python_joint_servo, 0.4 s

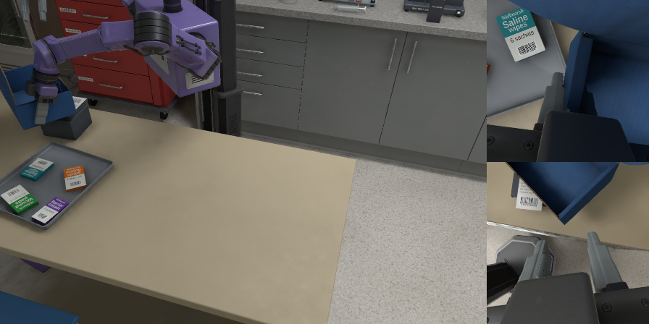R joints 149 59 62 106 -21 -88 9, 472 -176 1153, 27 49 -83, 87 -49 0, 44. L joints 138 29 46 101 -55 -69 83, 575 144 972, 40 4 -92, 9 -100 0, 13. Torso joints 661. Base. Camera 619 1386 1716, -40 -65 -64, -85 52 0
right.servo_j([2.603, 1.028, 1.091, 1.842, -0.358, -1.531, 0.159])
right.gripper.move(0.044)
left.servo_j([2.401, 0.501, 0.811, 1.769, -0.960, -1.196, 1.453])
left.gripper.move(0.013)
torso.move(0.661)
base.move(0.000, 0.000, 0.000)

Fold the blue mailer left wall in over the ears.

right.servo_j([2.603, 1.023, 1.091, 1.842, -0.360, -1.527, 0.160])
left.servo_j([2.402, 0.509, 0.810, 1.774, -0.964, -1.191, 1.451])
left.gripper.move(0.006)
base.move(-0.002, 0.000, 0.072)
